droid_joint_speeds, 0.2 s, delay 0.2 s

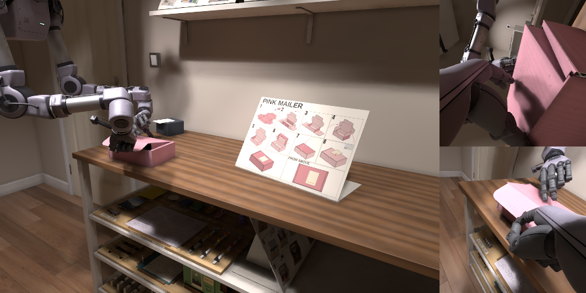R joints 5 3 92 46 -104 -67, 355 -172 863, -31 7 -95, 15 99 3, 0, tips 33 78 95, 26 109 122, 5 40 64, -11 38 59, -27 36 55. L joints 9 -2 80 72 -87 -132, 445 24 888, 42 -63 -66, 50 76 -41, 96, tips 15 13 122, 26 -106 124, 5 -106 125, -11 -40 66, -27 -37 60. Torso joints 673. Base. Camera 591 -1226 1217, 13 95 -29, 99 -13 2

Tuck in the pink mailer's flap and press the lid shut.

[0.01, 0.02, 0.04, 0.08, -0.03, 0.03, 1.00, 0.000, 0.000, 0.000, 0.000, 0.000, 0.000, 0.000, 0.000, 0.000, 0.000, 0.000, 0.000, 0.000, 0.000, 0.000, 0.16, 0.13, -0.37, 0.54, -0.09, 0.09, 0.04, 0.000, 0.000, 0.000, 0.000, 0.000, 0.000, 0.000, 0.000, 0.000, 0.000, 0.000, 0.000, 0.000, 0.000, 0.000, 0.000, 0.000, 0.000, 0.00]
